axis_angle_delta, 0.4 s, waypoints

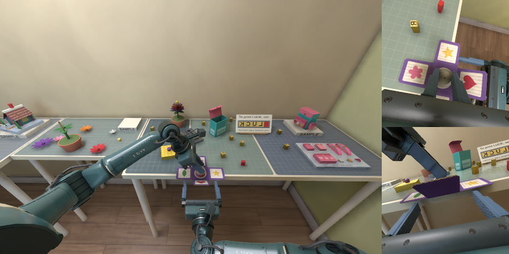R 458 85 694, 96 27 1, 27 -96 0, 110. L 498 95 750, 15 -52 -84, -96 -27 -1, 25. Base. Camera 114 25 1203, 80 23 -56, 28 -96 0

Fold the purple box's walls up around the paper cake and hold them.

right position: 0.4 0.1 0.2; rotation: -0.21 0.98 0.01 0.7
left position: -0.1 0.1 -0.5; rotation: 0.19 0.97 0.12 0.3; gripper: 1.9
base: 0.0 0.0 0.0
